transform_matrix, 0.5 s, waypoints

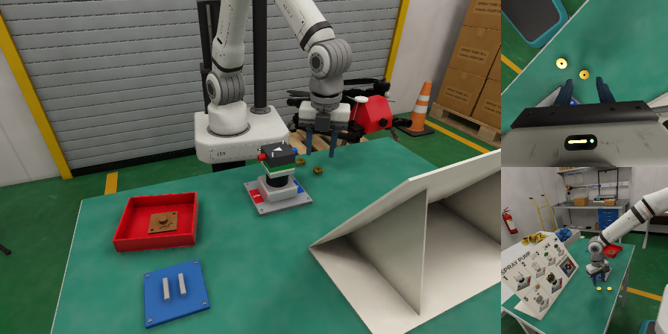R 470 194 69, -2 3 -100, 43 90 2, 44. Camera 1066 -76 445, -82 13 -55, 17 99 -3
matrix: -0.901 0.434 -0.017 0.470 0.433 0.901 0.028 0.194 0.028 0.018 -0.999 0.069; gripper: 0.044

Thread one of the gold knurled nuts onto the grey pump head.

matrix: -0.921 0.389 0.004 0.471 0.389 0.921 -0.002 0.194 -0.004 -0.001 -1.000 0.016
